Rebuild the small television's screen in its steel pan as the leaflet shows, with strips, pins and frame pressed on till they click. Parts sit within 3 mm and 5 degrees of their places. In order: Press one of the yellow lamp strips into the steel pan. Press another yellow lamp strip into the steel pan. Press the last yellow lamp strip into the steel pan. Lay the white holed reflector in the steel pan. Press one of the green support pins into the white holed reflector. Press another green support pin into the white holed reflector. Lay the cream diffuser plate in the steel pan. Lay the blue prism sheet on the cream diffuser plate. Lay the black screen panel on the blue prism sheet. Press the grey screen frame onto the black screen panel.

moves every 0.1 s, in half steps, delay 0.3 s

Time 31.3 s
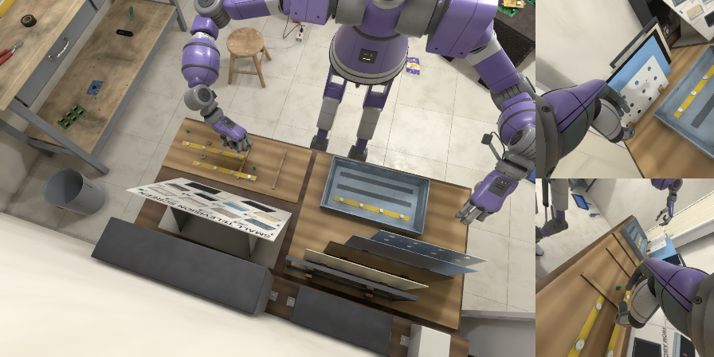C568 R454733373494593465595495471014t518526607i517567607m506543574r490540566e445666462 L620709308494598480561519577029t515475624i523430626m507430625r490460567e669698395

R469520514
R486510508
R495504502
hold
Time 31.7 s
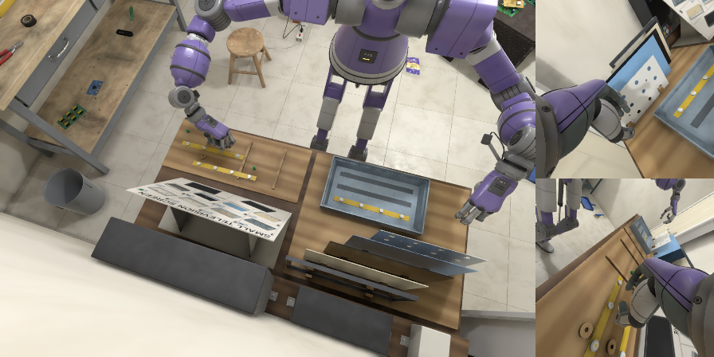C568 R439739380494594466596496472014t518526607i517567607m506543574r490540566e445667461 L620709308494598480561519577029t515475624i523430626m507430625r490460567e669698395

hold
hold
hold
hold
R500502500503500499500
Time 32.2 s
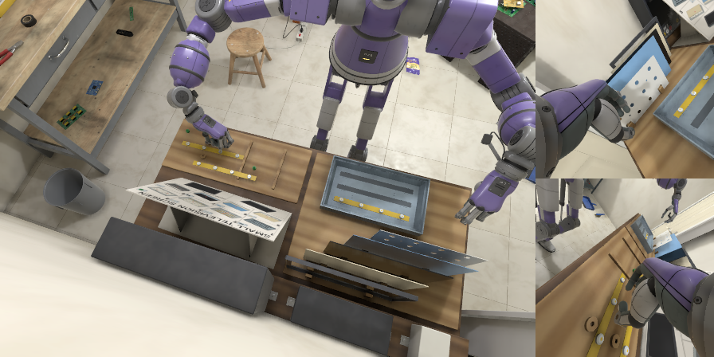C568 R439740380494594466596496472014t518526607i517567607m506543574r490540566e446668461 L620709308494598480561519577029t515475624i523430626m507430625r490460567e669698395

R499504497508498496500
R500510496517498495500
R498514493524500494500
R497518490529500491500
R497518490531500492500
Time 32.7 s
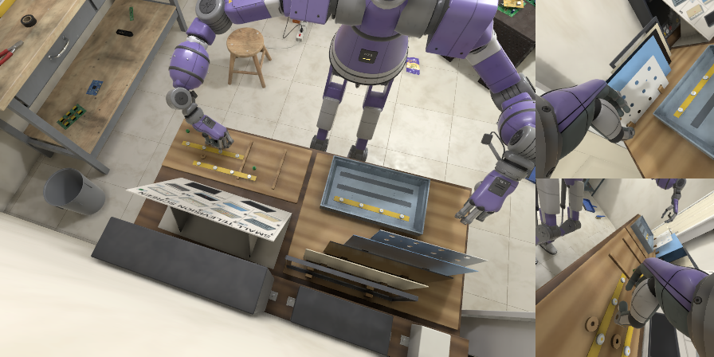C568 R439741380496596471596496472014t518526607i517567607m506543574r490540566e446670458 L620709308494598480561519577029t515475624i523430626m507430625r490460567e669698395

R499518491528500493500
R498514493524500494500
R500516496515500495500
R501516498507500498500
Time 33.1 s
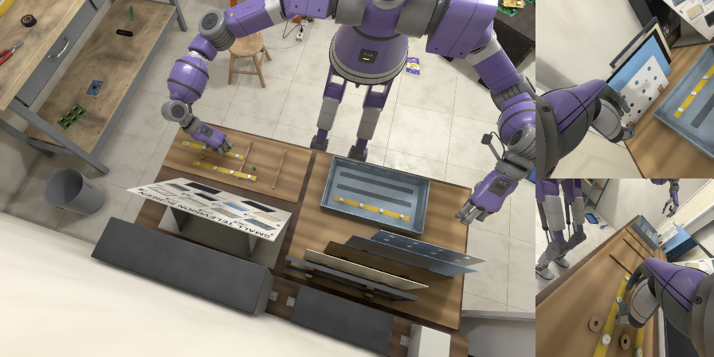C568 R438744379501599489596496472014t518526607i517567607m506543574r490540566e447676449 L620709308494598480561519577029t515475624i523430626m507430625r490460567e669698395

R500518500 L500500500
R500514500
R500510500
hold
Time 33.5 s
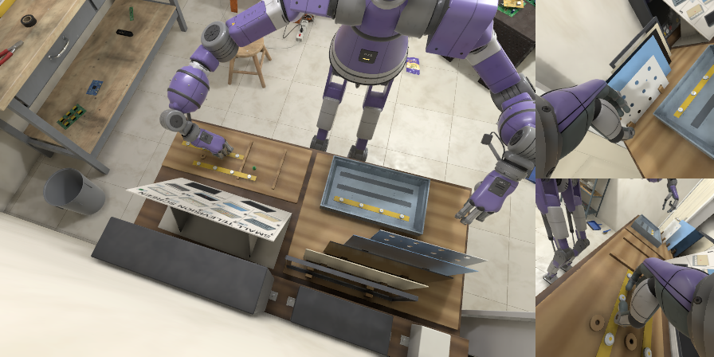C568 R438747379504600499596495471014t518526607i517567607m506543574r490540566e449679441 L620709308494598480561519577029t515475624i523430626m507430625r490460567e669698395

hold
Rt499500500
hold
R500502500
hold
Rt500503500i500498500
Rt500505500i500495500
hold
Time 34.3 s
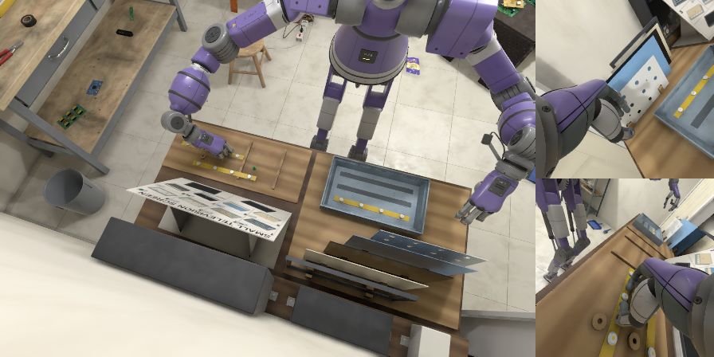C568 R438749379504600499596496471013t517527606i517567607m506543574r490540566e449680440 L620709308494598480561519577029t515475624i523430626m507430625r490460567e669698395

Ri501495500
Ri501495500
Rt500501500i500495500
Rt501502500i500501500
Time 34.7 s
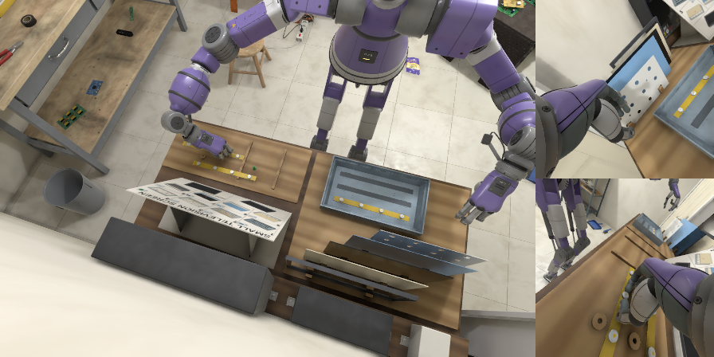C568 R438749379504600499596496471007t517531606i518563608m506543574r490540566e449680440 L620709308494598480561519577029t515475624i523430626m507430625r490460567e669698395

Rt500503500
R500502500t500503500
Rt500503500
R500502500t500503500
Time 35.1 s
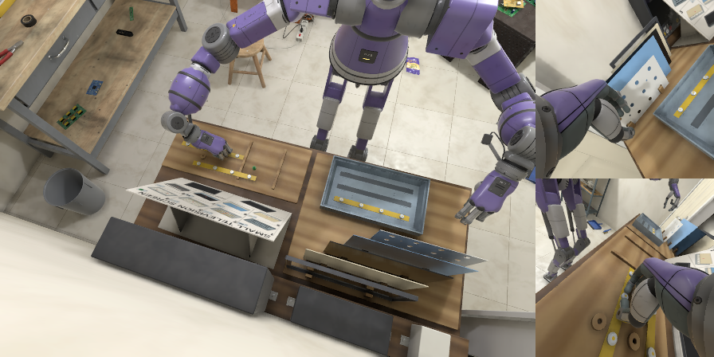C568 R438749379504600499596496471003t517534606i518561608m506543574r490540566e449680440 L620709308494598480561519577029t515475624i523430626m507430625r490460567e669698395

hold
Rt500498500i500499500
Rt500501499i500496499m500500498r500501499
Rm500500497r500500497
Rm500500497
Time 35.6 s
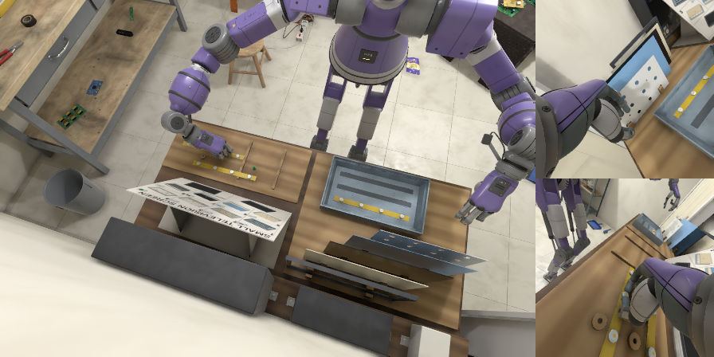C568 R438749378504600498596496471001t517536606i518561607m506543574r490540565e449680440 L620709308494598480561519577029t515475624i523430626m507430625r490460567e669698395

Rt501502499m500500497r500500497
Rm500500497r500501498
hold
R500500500r500501499
R500494500
R500488500
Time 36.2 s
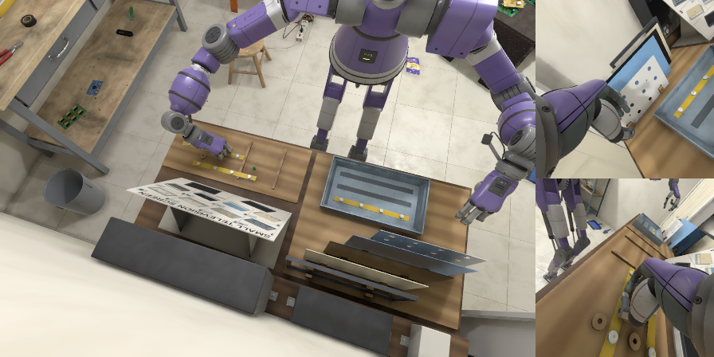C568 R438749378504600498596496471001t518536605i518561607m506543569r490541561e449680440 L620709308494598480561519577029t515475624i523430626m507430625r490460567e669698395

R500482500t500503499i501497499m500501499
R500480500t500504499r500500499
R505478498497500501500t500505498i501496498m500501498
R517476495496500500500i500495498r500500498
R536468490490500503500t501506497m500500498r500501498
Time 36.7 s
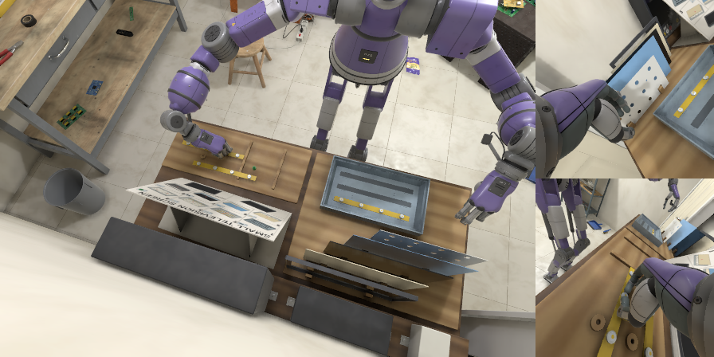C568 R438747379504600499596496471001t518536606i518560607m506544568r490541561e449679441 L620709308494598480561519577029t515475624i523430626m507430625r490460567e669698395

R557460483483500505500i501494497m500500498r500501498
R579458478478500507500t501507496i502493496m500500498r500501498
R594462475476500506500m500501498
R603470470479500505500
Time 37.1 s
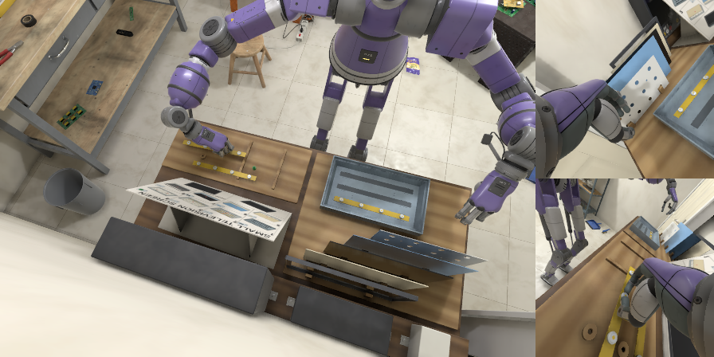C568 R442742377503600495596496471001t518536606i518560608m506544566r490542559e448677446 L620709308494598480561519577029t515475624i523430626m507430625r490460567e669698395

R605482468482500502500
R608494467484500503500e501504496
R608498467486500503500e503512486
R606498467486500503500e506522477
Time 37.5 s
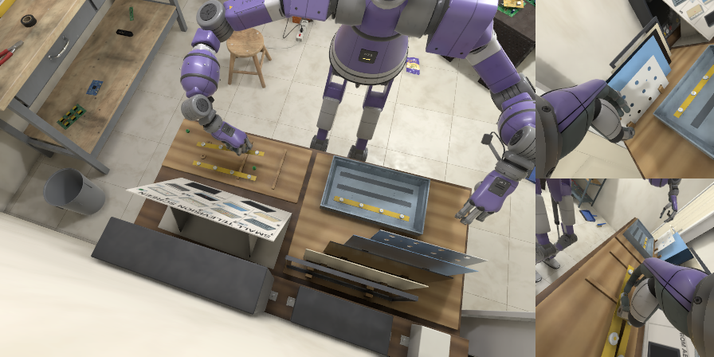C568 R460734371497598480596497472001t518536606i519560607m506545564r490543557e446672455 L620709308494598480561519577029t515475624i523430626m507430625r490460567e669698395

R606502467487500501500i500493497m500500499r500500499
R604500466489500502500
R609502465489500502500
R607500465
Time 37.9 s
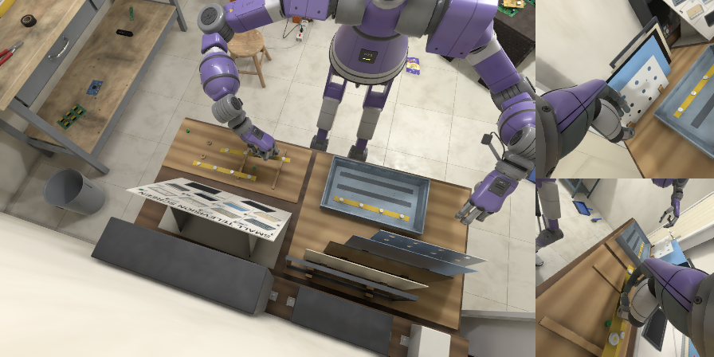C568 R483733364495595470596497472001t518536606i519560607m506545564r490543557e447675453 L620709308494598480561519577029t515475624i523430626m507430625r490460567e669698395

R604500466
R604498466503500499500
R607500465505502498500
R606500462510502497500
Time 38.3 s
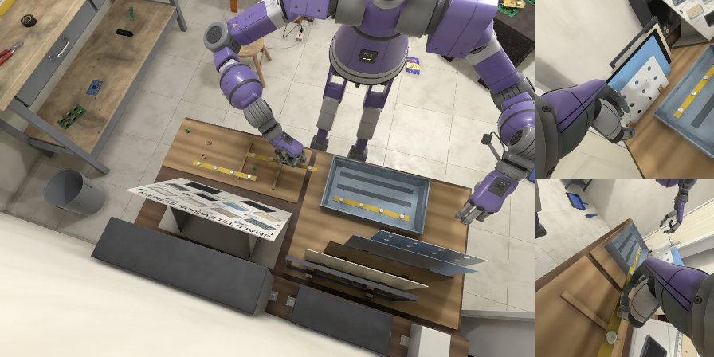C568 R507733356493593463596496472001t518536606i518560608m506545563r490543556e452687440 L620709308494598480561519577029t515475624i523430626m507430625r490460567e669698395

R606500462512500496500
R605498464512500496500
R605498464512500496500
R607500463512500496500
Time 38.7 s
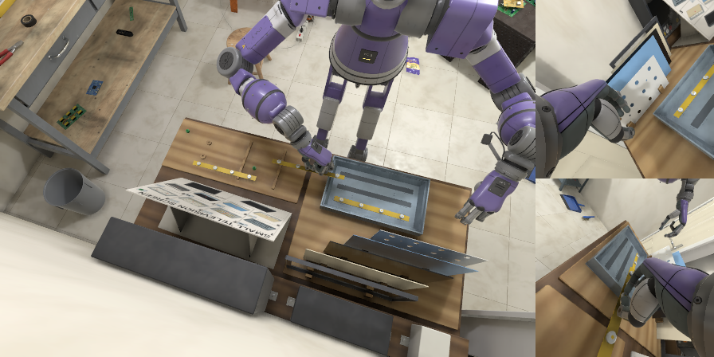C568 R529733348494595468596496471001t518536606i518560608m506545563r490543556e464696422 L620709308494598480561519577029t515475624i523430626m507430625r490460567e669698395

R607502463512500496500
R603506463515502495500
R601510463520500492500
R593514466522500491500
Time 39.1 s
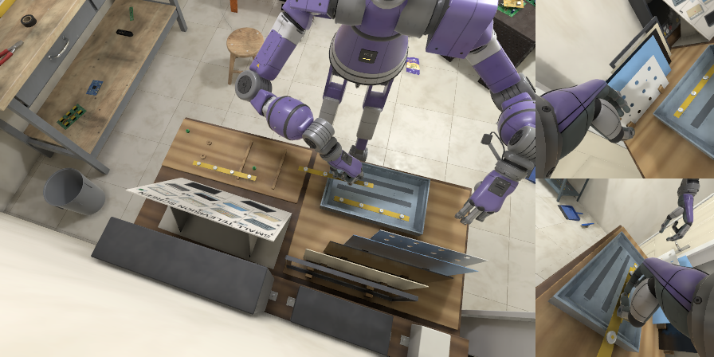C568 R549733341497597476596496471001t518536606i518560608m506545563r490543556e476700409 L620709308494598480561519577029t515475624i523430626m507430625r490460567e669698395

R579516471522500493500
R559516479517500495500
R535508485510500497500
R515504493503502497500
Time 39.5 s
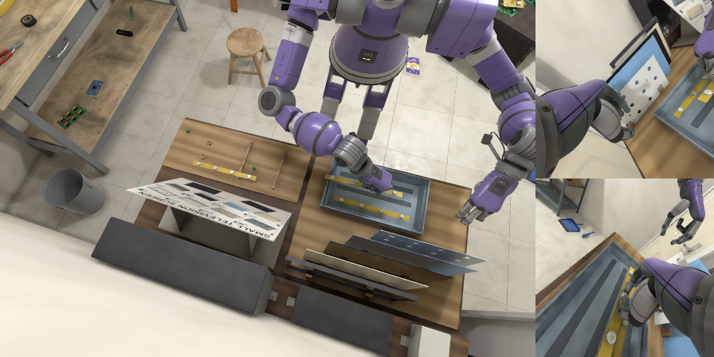C568 R572736334502600492595496470001t518536606i518560608m506545563r490543556e499700393 L620709308494598480561519577029t515475624i523430626m507430625r490460567e669698395

hold
hold
R500500500
hold
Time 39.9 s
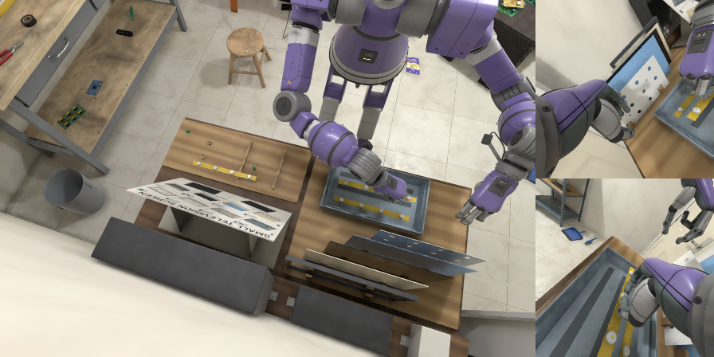C568 R579738331504600499595496469001t518536606i518560608m506545563r490543556e504699391 L620709308494598480561519577029t515475624i523430626m507430625r490460567e669698395

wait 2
R500514500
R499530497500498500500
R499538497
R500536496
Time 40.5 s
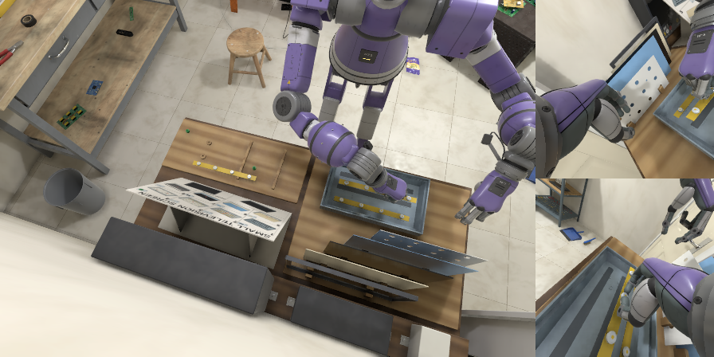C568 R579738331504600498595496469001t518536606i518560608m506545563r490543556e504699391 L620709308494598480561519577029t515475624i523430626m507430625r490460567e669698395

R501530498
R500524500
R500516500
R500514500
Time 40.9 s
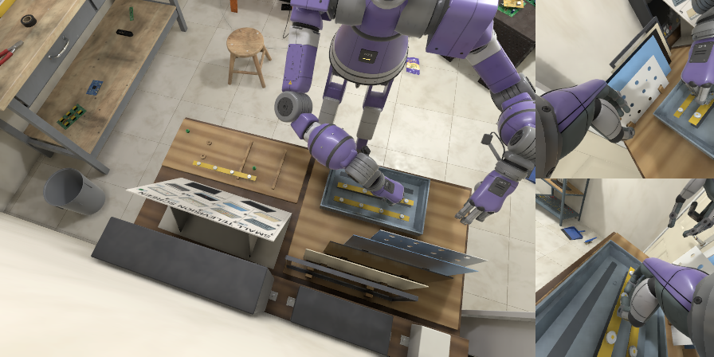C568 R579746331504600499595496470001t518536606i518560608m506545563r490543556e506701392 L620709308494598480561519577029t515475624i523430626m507430625r490460567e669698395

R500516500
R497518501
R497518501
hold
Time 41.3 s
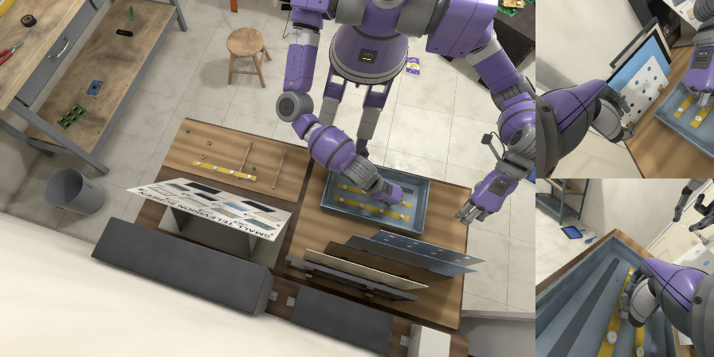C568 R579748331505600498595495470002t518536605i518560607m506545563r490543556e507702393 L620709308494598480561519577029t515475624i523430626m507430625r490460567e669698395

hold
R497522501
R497526501t499508498
Rt500508498
hold
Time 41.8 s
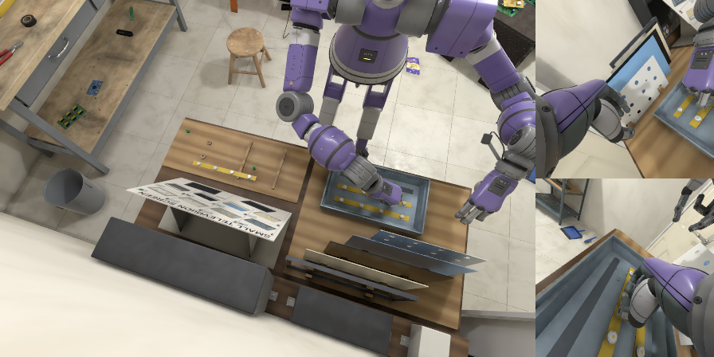C568 R579748330505600498595495470002t518535604i518560606m506545563r490543556e507702393 L620709309494598480561519577029t515475624i523430626m507430625r490460567e669698395

hold
R499510502502500501500t501506499i501495499e496498499
R499500502t500502500i500498500
R500498500t500499500i500501500
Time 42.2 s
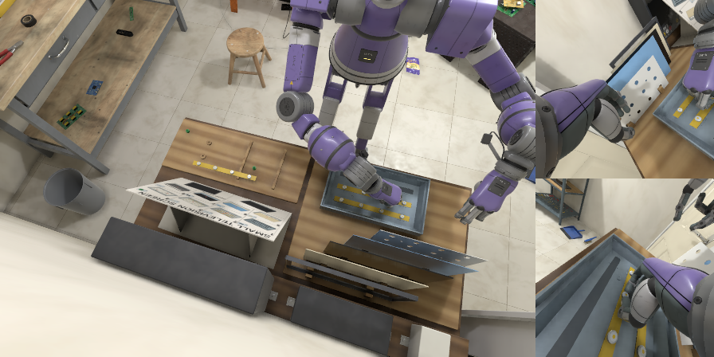C568 R579749330505600498595495470002t517535604i518560606m506545563r490543556e507702393 L620709309494598480561519577029t515475624i523430626m507430625r490460567e669698395

R500498500t500498500
R500492500t500497501i500502500
R500484500t500497500i500503500
R500466500t500494501i499505501m500499505r500498504
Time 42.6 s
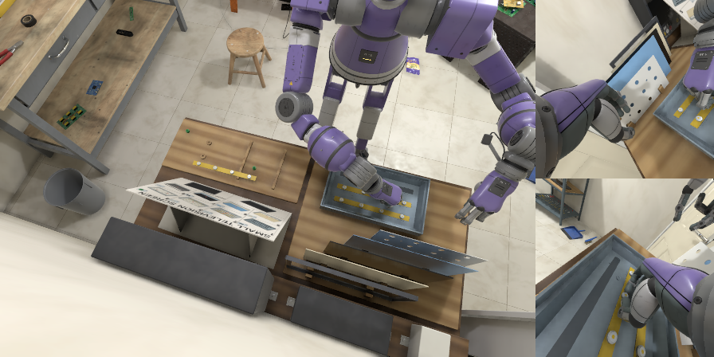C568 R579749330505600499595495470003t517535605i518561606m506545563r490543556e506702393 L620709308494598480561519577029t515475624i523430626m507430625r490460567e669698395

R497452501498500499500m500498507r500499505
R476440506491500501500i499503501m500498507r500499505
R451438512483500505500t501498501m500500506r500499506
R425452519478500507500m500500504r500499505
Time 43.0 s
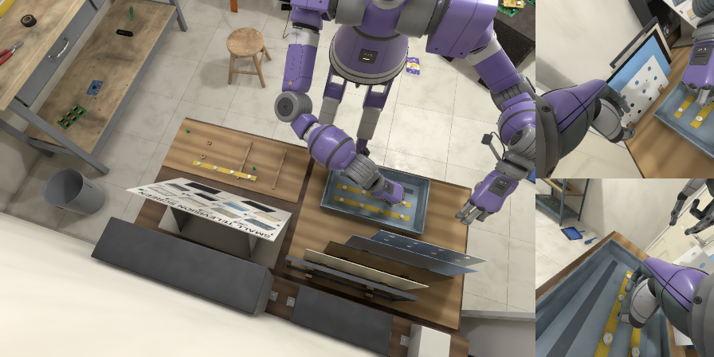C568 R579742331505600498595495470011t516529606i518565607m506544567r490541559e505700392 L620709308494598480561519577029t515475624i523430626m507430625r490460567e669698395

R406468523474500507500m500500503
R397484526476500506500
R395492525481500506500
R393498525485500505500
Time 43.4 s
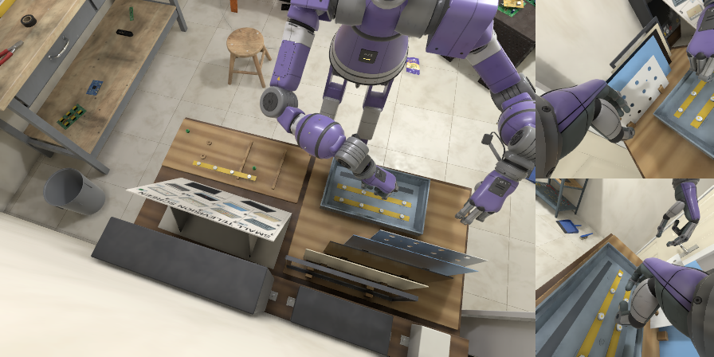C568 R564732334501598483595494471013t517527606i517567608m506543573r490540565e489699398 L620709308494598480561519577029t515475624i523430626m507430625r490460567e669698395

R394500523486500503500
R394502523488500504500
R393502525488500504500
R393502525490500503500
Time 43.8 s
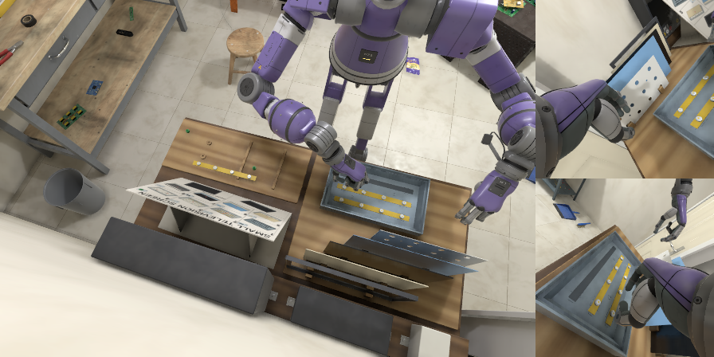C568 R542730338497595470596494471013t517527606i517567608m506543574r490540566e472698412 L620709308494598480561519577029t515475624i523430626m507430625r490460567e669698395

R391500524490500503500
R394500521
R394502521497500501500
R391502519
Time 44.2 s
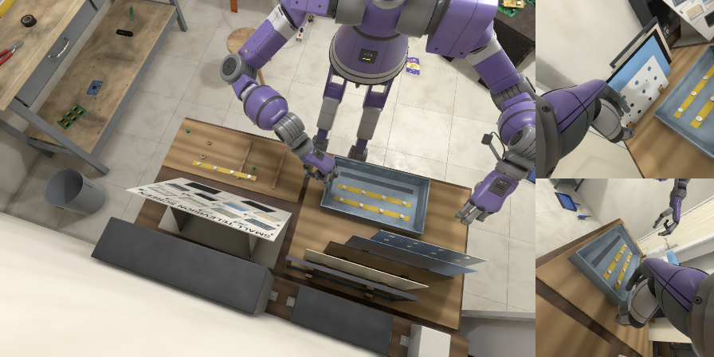C568 R522730343495593463596493472013t517527606i517567608m506543574r490540566e462694424 L620709308494598480561519577029t515475624i523430626m507430625r490460567e669698395

R390502521503500499500
R392500522503500497500
R394502521505502498500e481466535
R390502521
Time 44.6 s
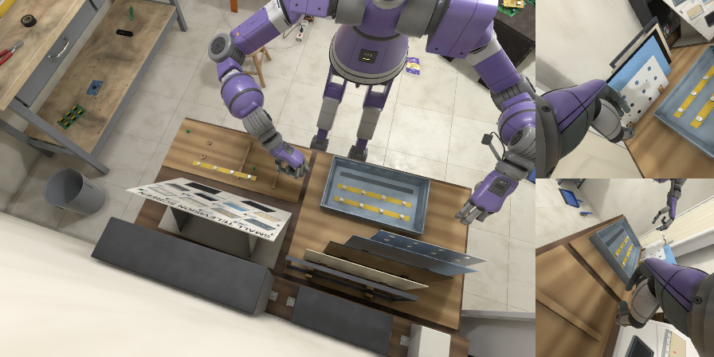C568 R497730348495592461596493472013t517527606i517567608m506543574r490540566e452685440 L620709308494598480561519577029t515475624i523430626m507430625r490460567e669698395

R394504521503500499500
R392514522505500498500
R394522521
R408528517
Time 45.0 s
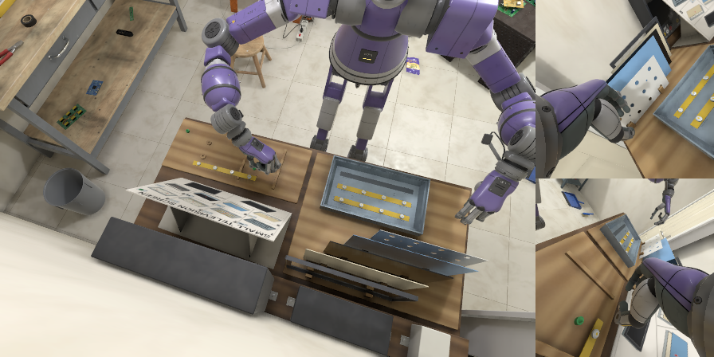C568 R477730352496593463595493471013t517527606i517567608m506543574r490540566e449680445 L620709308494598480561519577029t515475624i523430626m507430625r490460567e669698395

R422530516
R447524510
R466516507
R484508503
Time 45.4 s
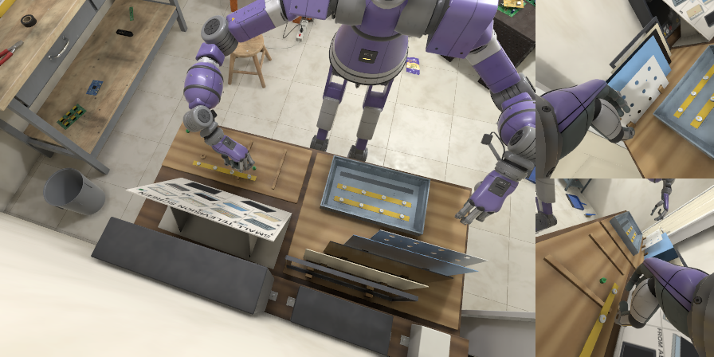C568 R455736356498594465595491471013t517527606i517567608m506543574r490540566e449680447 L620709308494598480561519577029t515475624i523430626m507430625r490460567e669698395

hold
hold
hold
hold
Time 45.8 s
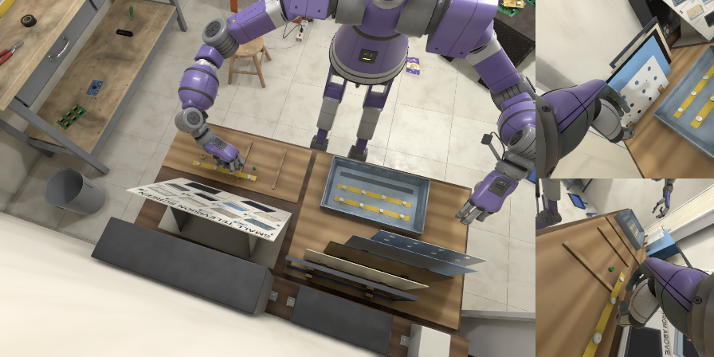C568 R450738357497594465595492471013t517527606i517567608m506543574r490540566e449681446 L620709308494598480561519577029t515475624i523430626m507430625r490460567e669698395

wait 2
R500502500503500497500
R499504497508500496500
R500510496515500495500
R498514495522500493500
R498518495529498491500
R498520493531498490500
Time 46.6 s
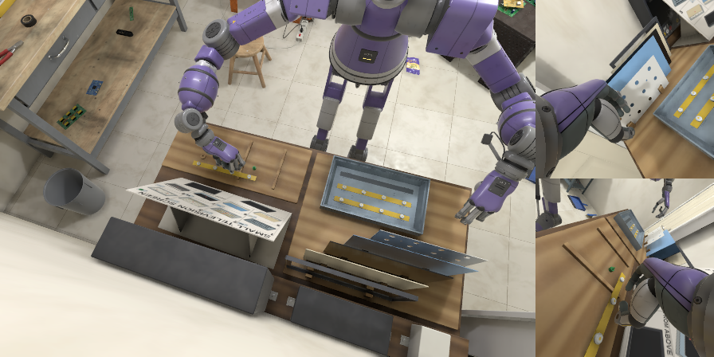C568 R450739357499595469595491471013t517527606i517567608m506543574r490540566e450681443 L620709308494598480561519577029t515475624i523430626m507430625r490460567e669698395

R498518493527500491500
R500516496524500494500
R501514498516500497500
R501516498507500498500
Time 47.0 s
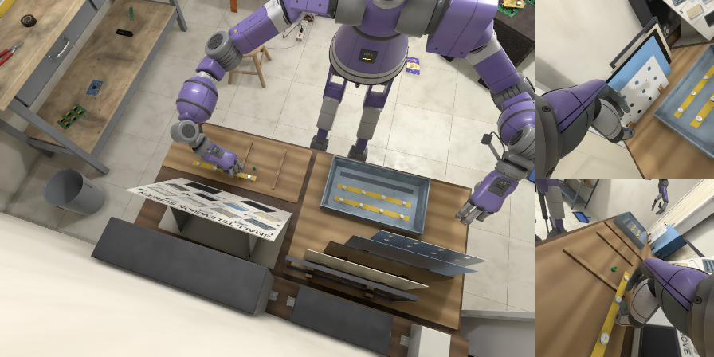C568 R450743357506599488595491470013t517527606i517567608m506543574r490540566e453683429 L620709308494598480561519577029t515475624i523430626m507430625r490460567e669698395

R500516500503500499500
R501514498
R500510500
R500504500
